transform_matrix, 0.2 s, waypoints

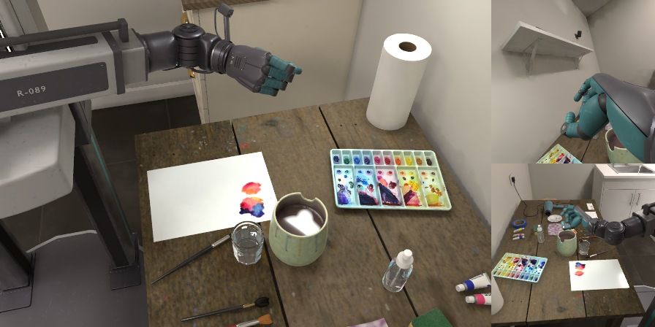R 23 678 339, 14 93 -35, 88 4 47, 10, tips 17 27 104, 17 68 106, 7 36 87, -8 31 78, -18 32 71. Camera 683 440 887, -64 13 -76, 21 98 -1
matrix: -0.445 0.884 0.144 0.023 0.378 0.039 0.925 0.678 0.812 0.466 -0.351 0.339; gripper: 0.010; thumb: 0.017 0.027 0.104; index: 0.017 0.068 0.106; middle: 0.007 0.036 0.087; ring: -0.008 0.031 0.078; little: -0.018 0.032 0.071

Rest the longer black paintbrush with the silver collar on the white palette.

matrix: -0.544 0.836 0.068 0.029 0.390 0.180 0.903 0.692 0.743 0.518 -0.424 0.324; thumb: 0.017 0.026 0.103; index: 0.018 0.065 0.105; ring: -0.008 0.031 0.077
